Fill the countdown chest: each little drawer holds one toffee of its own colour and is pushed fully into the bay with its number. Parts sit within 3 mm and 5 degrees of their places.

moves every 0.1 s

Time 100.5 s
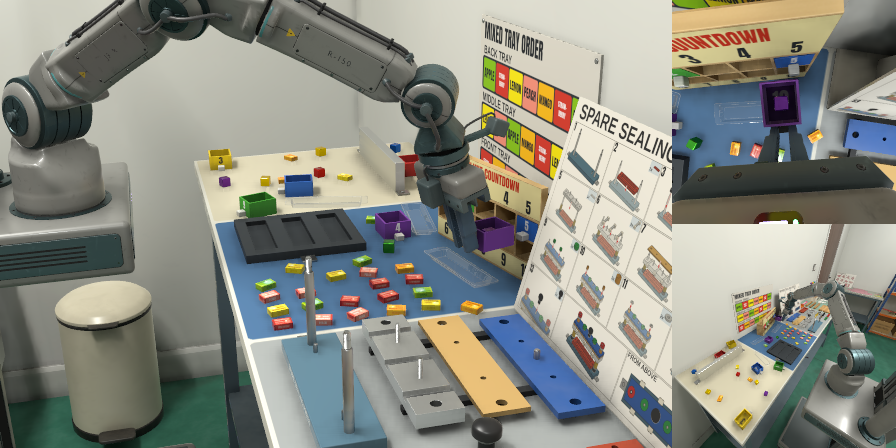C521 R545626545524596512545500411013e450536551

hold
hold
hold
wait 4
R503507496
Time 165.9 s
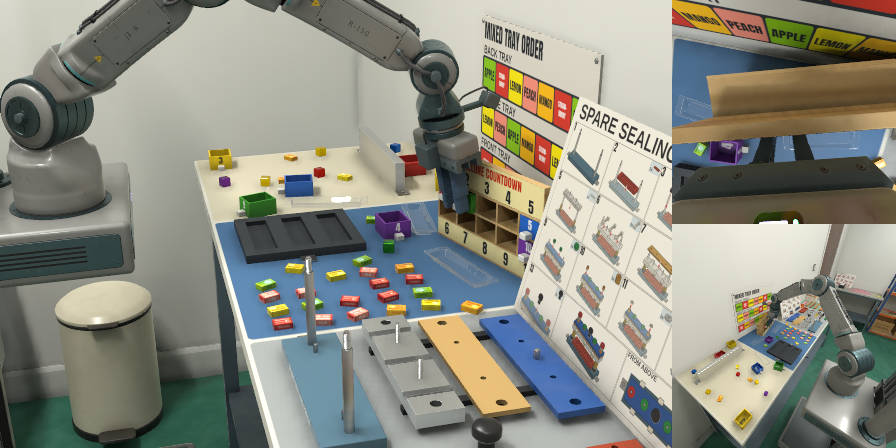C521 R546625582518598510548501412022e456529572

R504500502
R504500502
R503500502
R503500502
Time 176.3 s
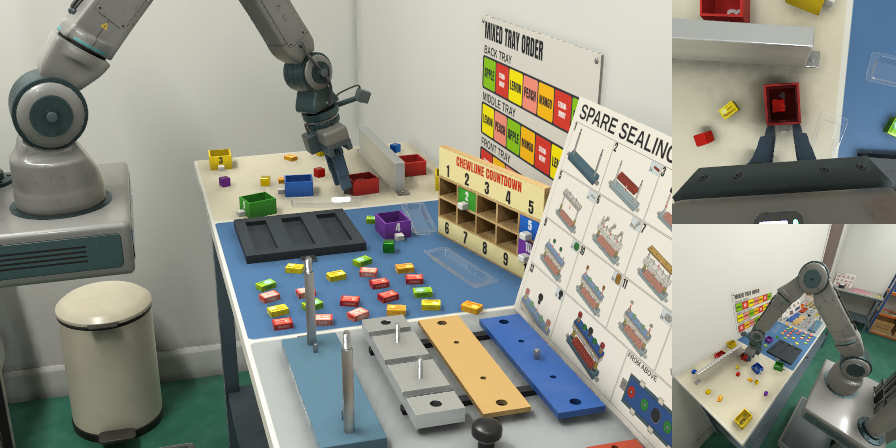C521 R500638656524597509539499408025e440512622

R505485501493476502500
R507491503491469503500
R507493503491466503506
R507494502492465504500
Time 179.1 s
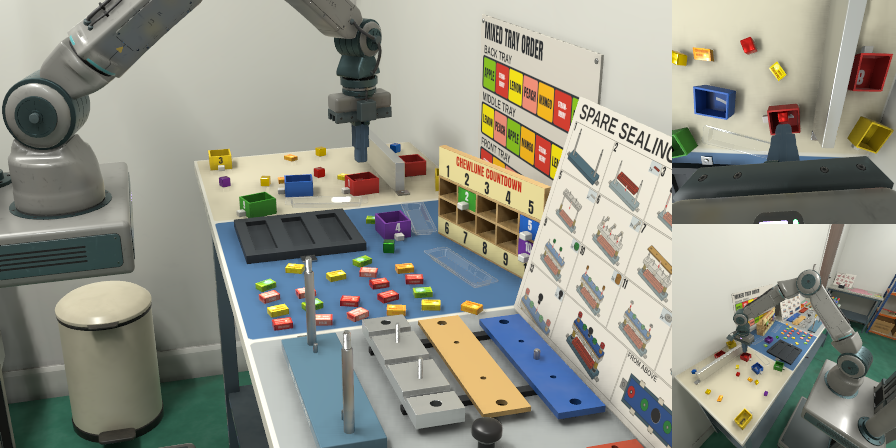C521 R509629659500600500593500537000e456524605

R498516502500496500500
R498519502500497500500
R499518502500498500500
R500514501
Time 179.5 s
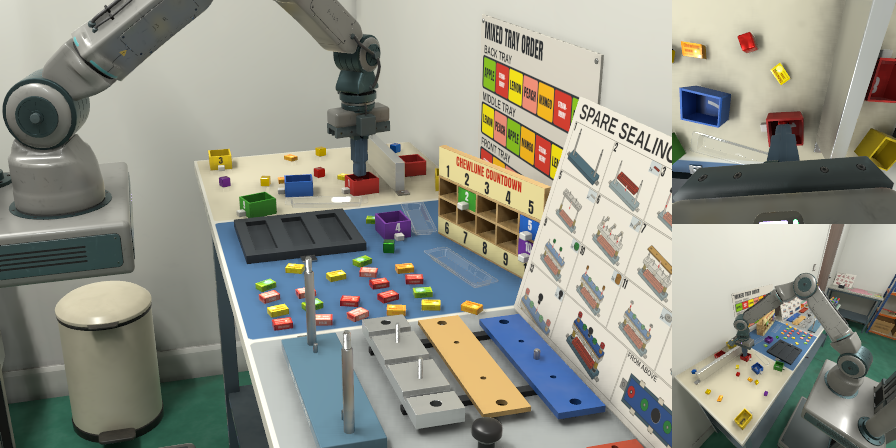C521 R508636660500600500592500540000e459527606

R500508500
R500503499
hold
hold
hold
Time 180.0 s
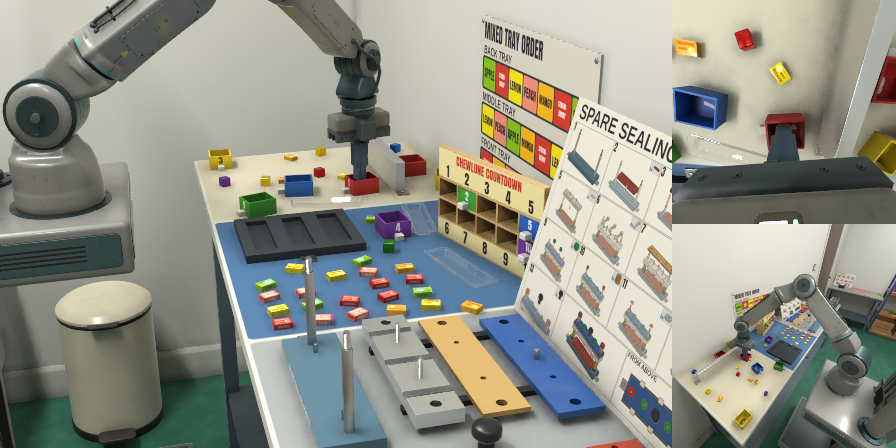C521 R508637660500600500592500540000e460528606

R500500500
R500501500
hold
R500502500
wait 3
R501502499500502500500
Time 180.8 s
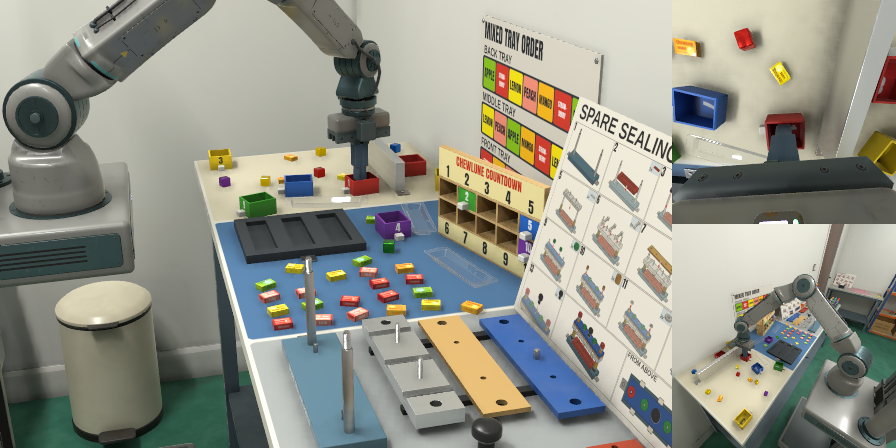C521 R508638660500600500592500540000e460528606

R502502497500503500500
R503501496500503500500
R503501497500502500500
hold
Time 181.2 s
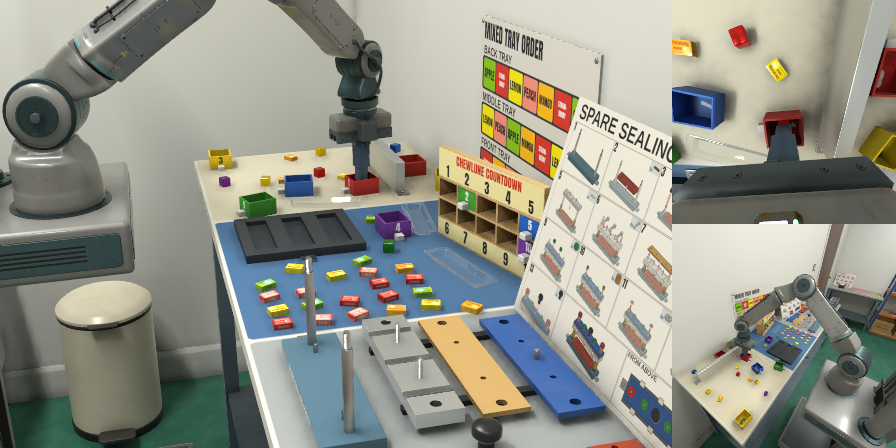C521 R509638659500600500593500537000e460528606

hold
hold
R499494499500505500500
R497488499500511499500
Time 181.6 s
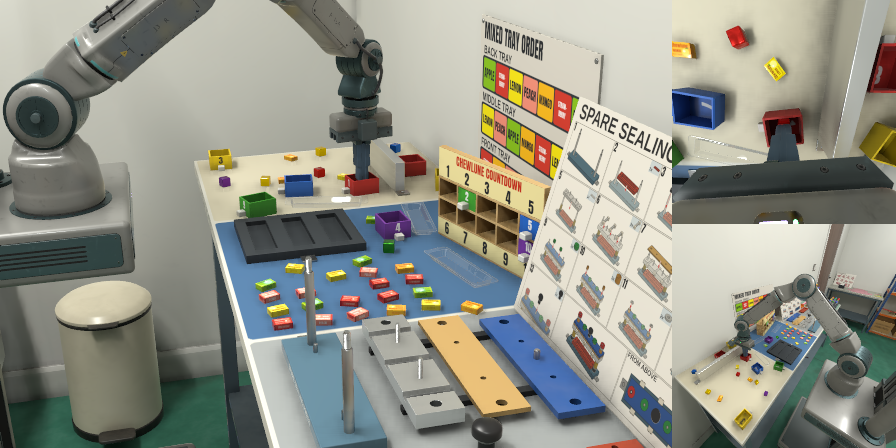C521 R509637659500600500594500535000e459528606

R495488499501520499500
R493493498501528498500
R492497496501533498500
R491498497502534498529
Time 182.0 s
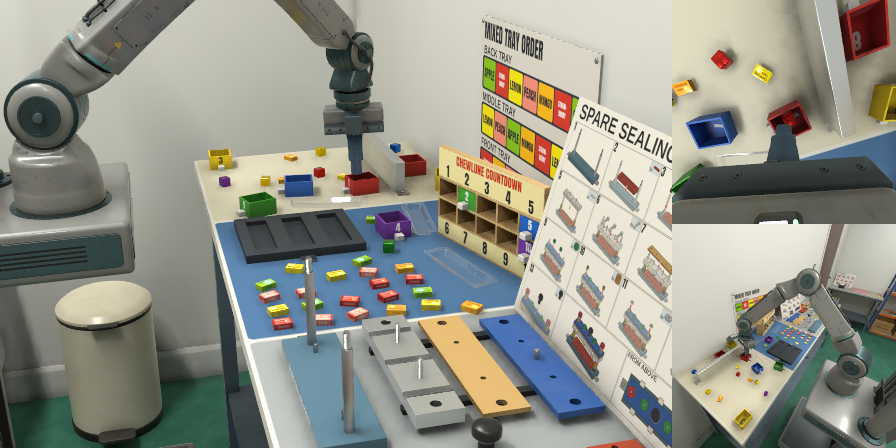C521 R506633658504600501600497493001e454522608

R491499497503535498500
R491499496503535498522
R491498497503535499500
R491498497503535499509
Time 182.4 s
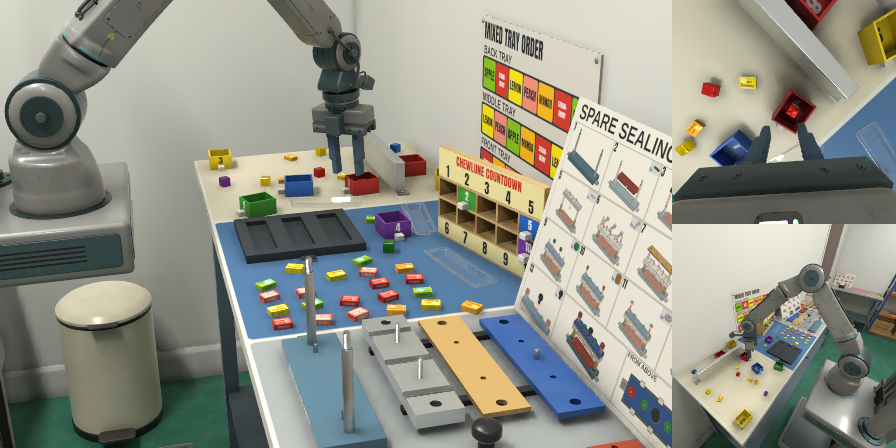C521 R502633656507600503584496445047e449516612

R492498496503535499500
R491499496504533499507
R492499497504530498500
R494499497503526499500
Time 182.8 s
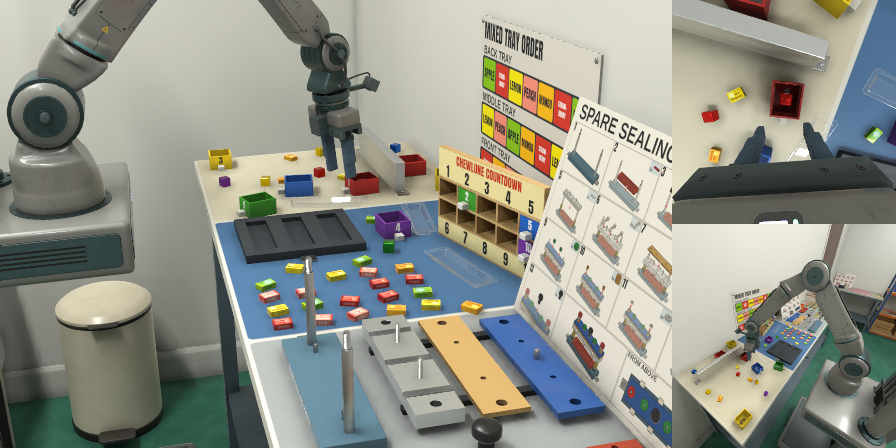C521 R499633655511599504551498414054e443512616

R495499499502519499500
R497500499502512500500
R498500499501506500500
R500499499500502500503
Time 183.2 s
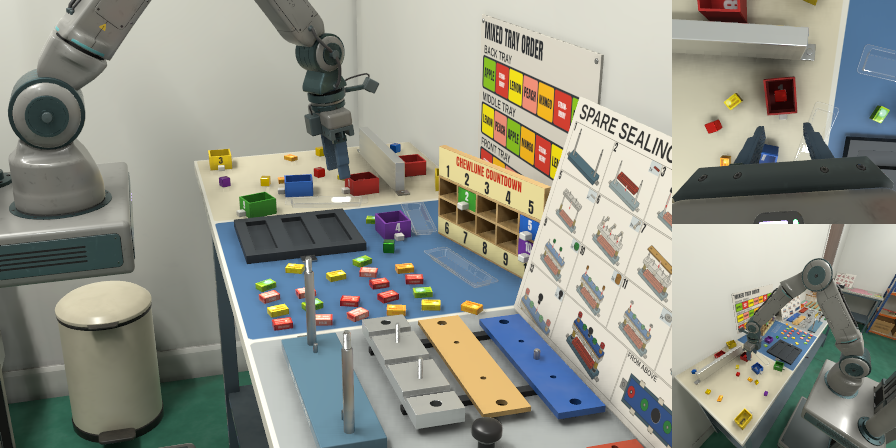C521 R498633654511599504536500407054e441511618

R500499500500500500500
hold
hold
hold
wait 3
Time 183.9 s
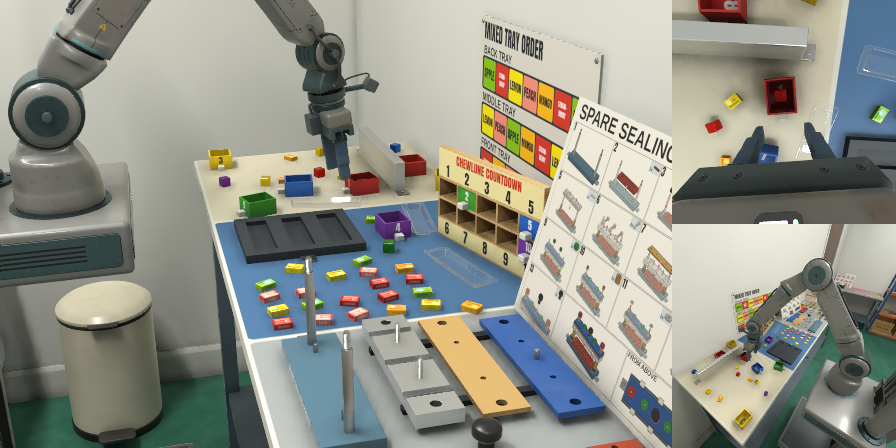C521 R498632654511599504537500407057e441511617

R502514501500500500468
R504526502
R505528503
R504519502
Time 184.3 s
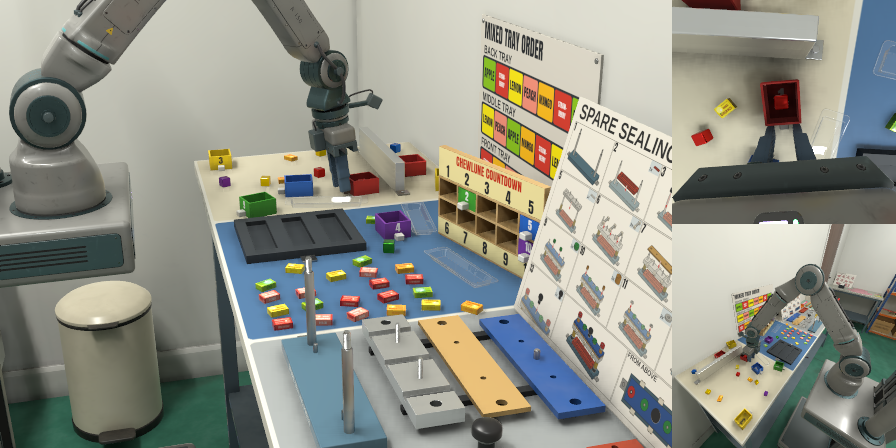C521 R499640655511599504537500407025e445515620

R502510500
hold
hold
R500500500500500500495
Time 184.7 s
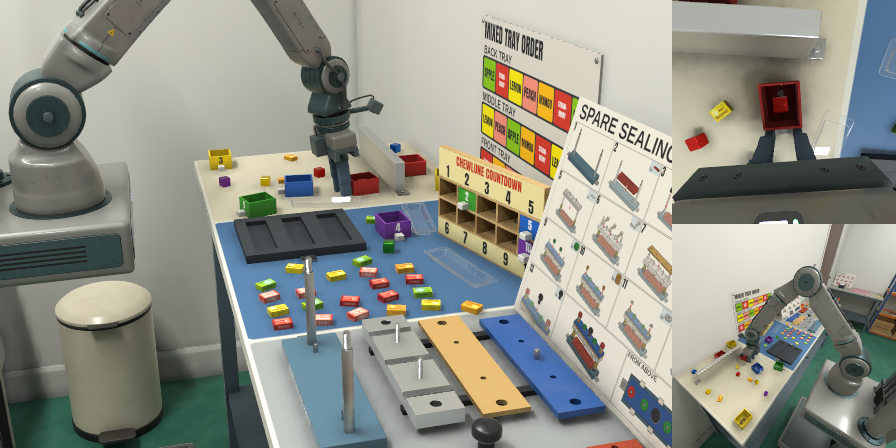C521 R500643655511599504537500407025e447517621

hold
R500500500500500500497
hold
R500500500500500500496
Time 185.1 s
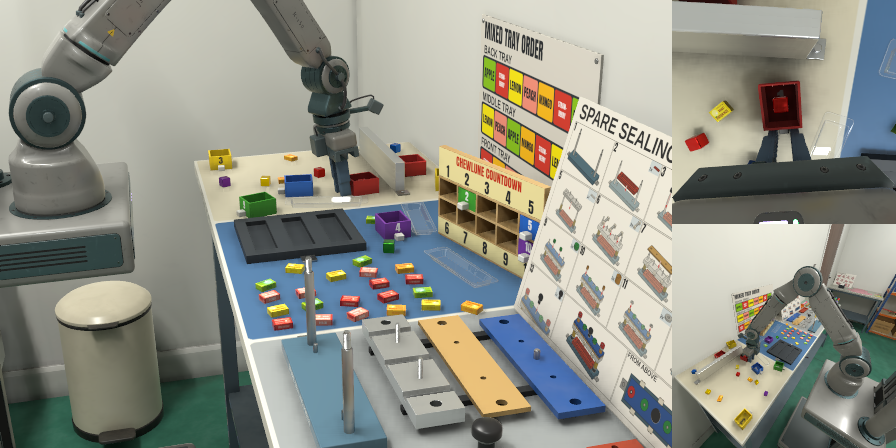C521 R500643655511599504537500407017e447517621

hold
R500500500500500500493
hold
hold
hold
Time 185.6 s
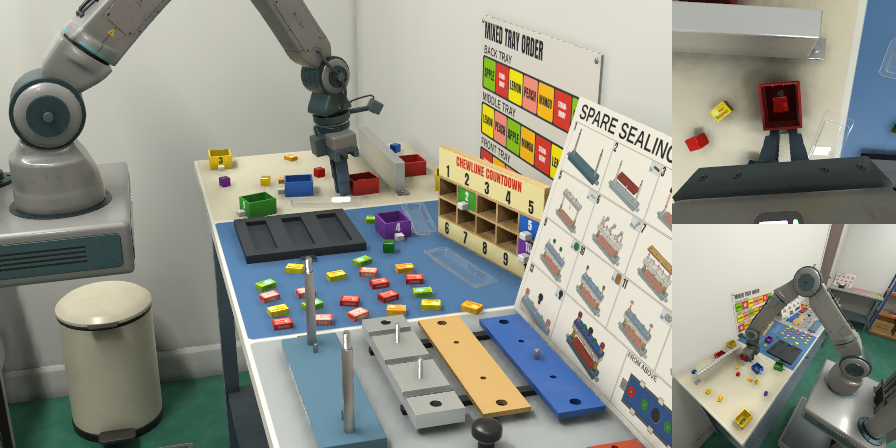C521 R500643655511599504537500407013e447517621

R500488500
R500475498
R503467489
R506469476500499500500
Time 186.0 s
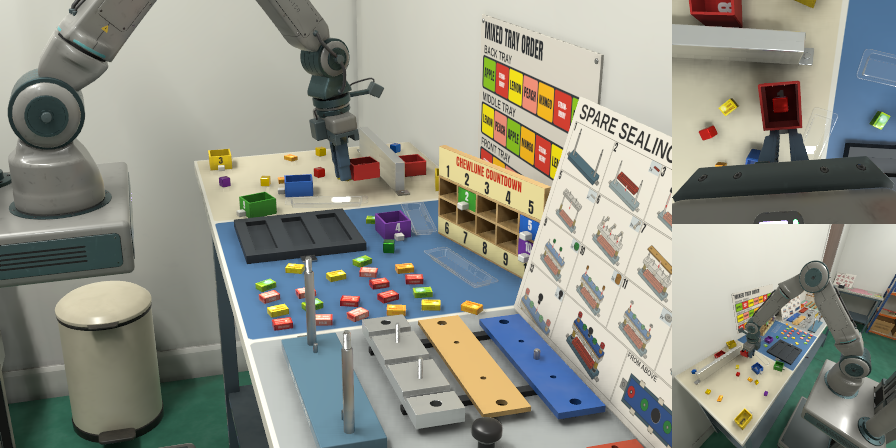C521 R500635654512599504537500407013e443513618

R511474460500498500500
R514478446500497500500
R517485438500497500500
R518491435500497500500e500499460
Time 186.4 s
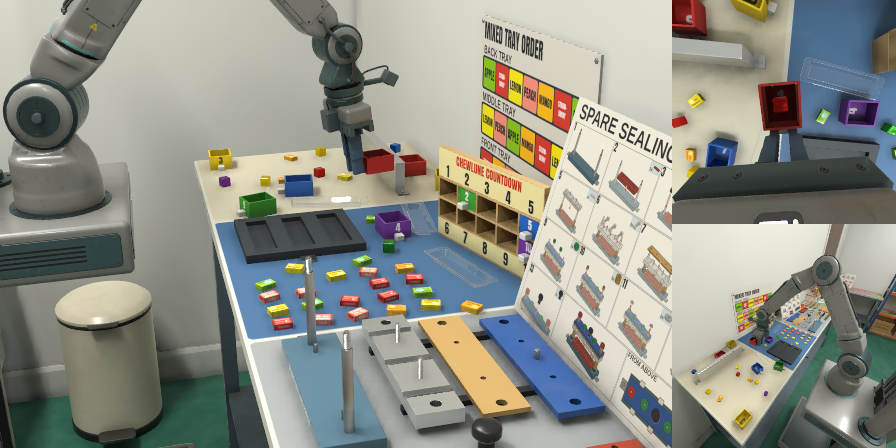C521 R506625634512599505540500408013e440508604

R518495435500497500500
R518496434500497500500
R517496434500497500500
R517496435500497500500
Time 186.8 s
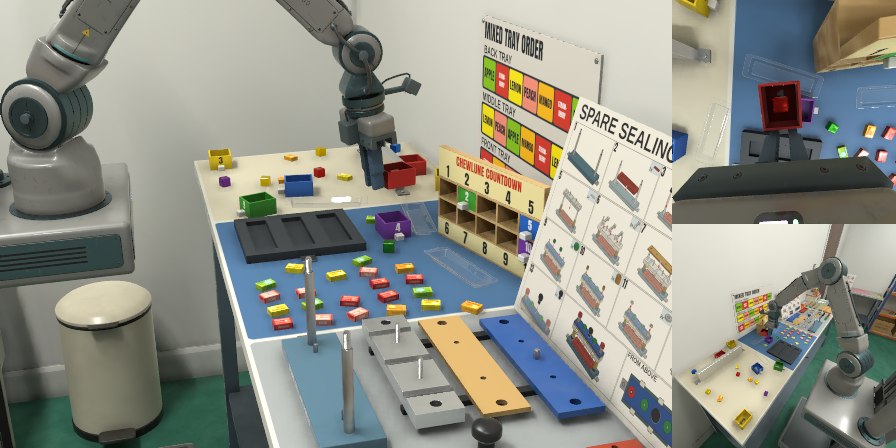C521 R514624607511599506544500410013e441510589

R517496438500497499500
R516497444499498499500
R516499456499498500500
R517501469
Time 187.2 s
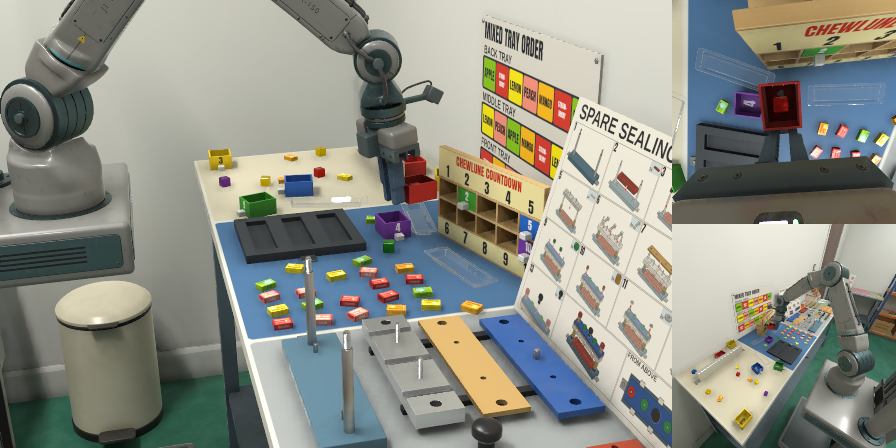C521 R521622584511599506547500412013e443513578

R517503484500499500500
R515504496
R509503502
R504501502
